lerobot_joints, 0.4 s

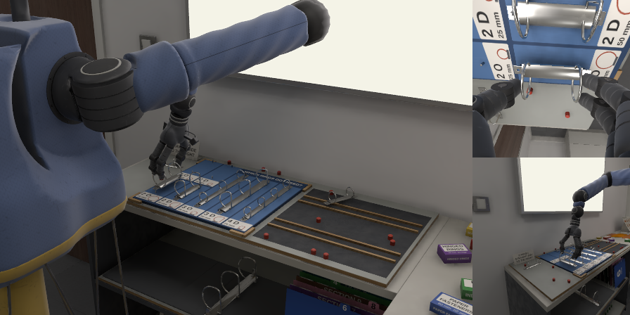R joints 103 24 -116 122 -49 -4 5, 595 68 879, 2 31 -95, -100 1 -2, 80, tips 0 -52 177, 15 50 178, -15 51 178. Torso joints 686. Base. Camera -736 -1113 1599, 77 52 -36, 56 -83 -1
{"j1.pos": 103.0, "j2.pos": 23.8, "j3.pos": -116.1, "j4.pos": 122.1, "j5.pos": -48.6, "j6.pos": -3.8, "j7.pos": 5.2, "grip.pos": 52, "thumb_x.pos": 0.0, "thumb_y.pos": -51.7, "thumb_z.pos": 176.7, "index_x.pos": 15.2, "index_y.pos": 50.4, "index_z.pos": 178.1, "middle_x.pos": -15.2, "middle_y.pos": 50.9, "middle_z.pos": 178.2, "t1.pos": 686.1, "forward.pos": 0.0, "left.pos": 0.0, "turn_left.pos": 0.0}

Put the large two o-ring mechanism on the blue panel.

{"j1.pos": 102.7, "j2.pos": 23.7, "j3.pos": -116.2, "j4.pos": 122.0, "j5.pos": -48.6, "j6.pos": -4.1, "j7.pos": 5.2, "grip.pos": 43, "thumb_x.pos": 0.0, "thumb_y.pos": -45.0, "thumb_z.pos": 176.4, "index_x.pos": 15.2, "index_y.pos": 44.3, "index_z.pos": 177.7, "middle_x.pos": -15.2, "middle_y.pos": 45.7, "middle_z.pos": 178.0, "t1.pos": 686.1, "forward.pos": 0.0, "left.pos": 0.0, "turn_left.pos": 0.0}
